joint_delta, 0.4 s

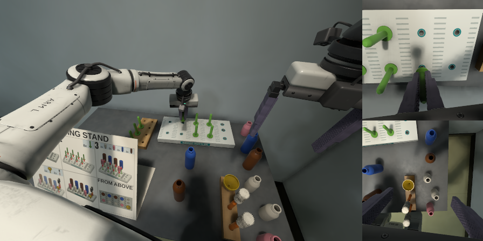R joints 99 34 -72 102 -77 111 -108, 418 -140 312, 0 0 -100, 0 -100 0, 128. L joints 89 22 -106 60 84 -68 -116, 646 200 74, 23 9 -97, -37 93 0, 12. Torso joints 388. Base. Head 20 44. Camera 147 28 561, 67 25 -70, 34 -94 0

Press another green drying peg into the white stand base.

L486495499490494510499488 E500500
